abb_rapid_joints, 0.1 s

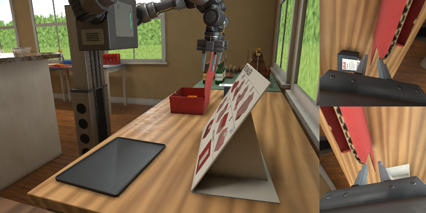R joints 109 7 -129 79 -59 31 -107, 579 -135 1030, -11 1 -99, 99 -2 -11, 30. L joints 108 13 -126 78 -65 29 -117, 586 178 1030, -11 0 -99, -99 3 11, 29. Torso joints 813. Base. Camera 686 -1199 1146, -29 92 -26, 96 29 -3
T_ROB_R: MoveAbsJ [109.5,7.5,-128.8,79.2,-59.4,31.3,-107.4], vmax, fine, tool0;
T_ROB_R: g_MoveTo 29.7;
T_ROB_L: MoveAbsJ [107.9,12.6,-126.1,78.0,-64.8,29.1,-117.3], vmax, fine, tool0;
T_ROB_L: g_MoveTo 28.8;
Set_torso [812.8];
Set_base [0.0,0.0,0.0];

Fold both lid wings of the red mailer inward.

T_ROB_R: MoveAbsJ [107.6,7.5,-128.9,79.4,-58.4,29.4,-106.9], vmax, fine, tool0;
T_ROB_R: g_MoveTo 20.5;
T_ROB_L: MoveAbsJ [106.0,12.9,-126.2,78.5,-63.6,27.1,-116.6], vmax, fine, tool0;
T_ROB_L: g_MoveTo 21.0;
Set_base [0.0,-0.2,0.0];
